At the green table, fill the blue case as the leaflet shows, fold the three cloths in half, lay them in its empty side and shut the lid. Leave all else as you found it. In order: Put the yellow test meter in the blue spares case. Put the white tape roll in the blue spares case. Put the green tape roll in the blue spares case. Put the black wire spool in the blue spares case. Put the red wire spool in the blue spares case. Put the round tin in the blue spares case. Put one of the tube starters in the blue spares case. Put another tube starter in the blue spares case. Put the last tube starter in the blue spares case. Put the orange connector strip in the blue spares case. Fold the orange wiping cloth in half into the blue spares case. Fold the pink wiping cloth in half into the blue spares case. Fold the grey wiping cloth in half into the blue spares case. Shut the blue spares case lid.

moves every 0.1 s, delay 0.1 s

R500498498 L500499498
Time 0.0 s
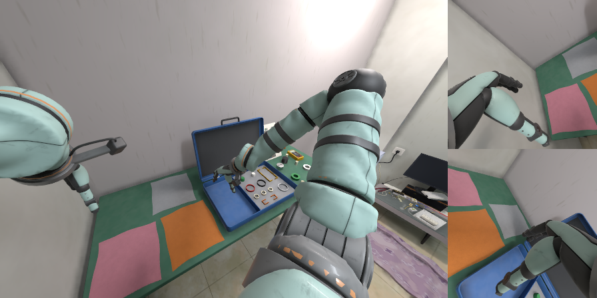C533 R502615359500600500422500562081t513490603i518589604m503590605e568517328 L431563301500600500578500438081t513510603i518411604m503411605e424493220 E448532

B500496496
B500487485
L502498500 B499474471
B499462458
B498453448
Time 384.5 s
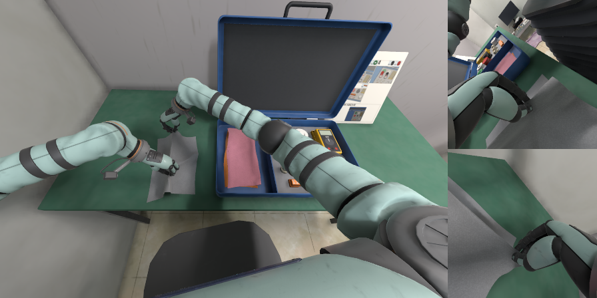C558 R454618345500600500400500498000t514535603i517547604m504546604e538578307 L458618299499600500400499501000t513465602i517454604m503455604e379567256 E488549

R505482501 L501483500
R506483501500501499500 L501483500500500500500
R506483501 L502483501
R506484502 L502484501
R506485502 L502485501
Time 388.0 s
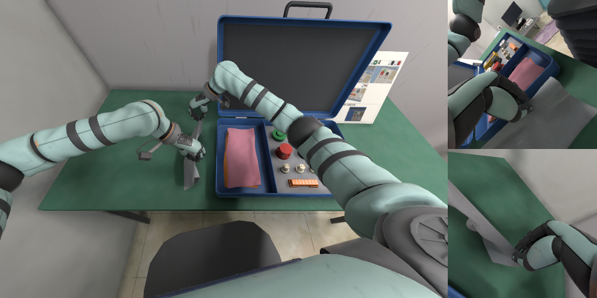C558 R482613355500600500400500501000t514535603i517547604m504546603e560579309 L482613308500600500400500502000t513465602i517454604m503455604e396568275 E488549

R521504501 L521504501
R522502501 L521502500
R522501499 L521500499
R522500499 L522500499
R521499499 L522499499
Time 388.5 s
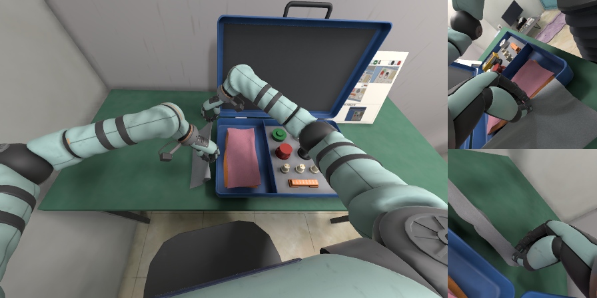C558 R494615355500600500400500501000t514535603i517547604m504546603e569581307 L493615309500600500400500501000t513465602i517454604m503455604e405570280 E488549

R521499499 L521499499
R521500499 L521500498
R520500499 L520500498
R520500499 L520500499
R520500499 L519500499
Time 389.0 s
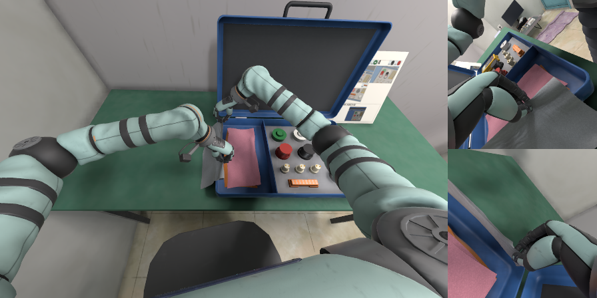C558 R506615355500600500400500501000t514535603i517547604m504546603e578582305 L505615309500600500400500502000t513465602i517454604m503455604e414571285 E488549

R519500499 L519500498
R518501499 L519500498
R518501499 L518501499
R517502499 L516502499
R515503499 L515503498
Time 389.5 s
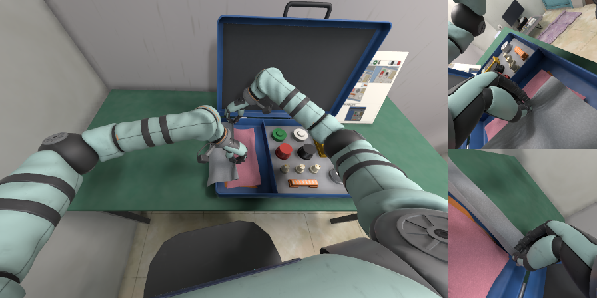C558 R516617355500600500400500501000t514535603i517547604m504546603e585582302 L515617309500600500400500502000t513465602i517454604m503455604e424571288 E488549

R514503499 L514503498
R514503499 L514503498
R513503499 L513503499
R512504499 L512504499
R511504499 L511504498
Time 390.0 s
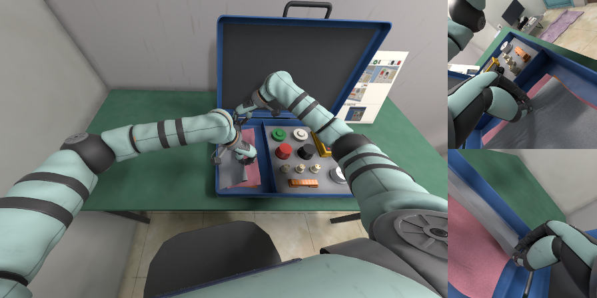C558 R524620355500600500400500501000t514535603i517547604m504546603e590583299 L523620309500600500400500502000t513465602i517454604m503455604e431573289 E488549

R510505499 L510505498
R509506499 L509505498
R508505499 L507505499
R507504499 L507505499
R505504499 L506504498
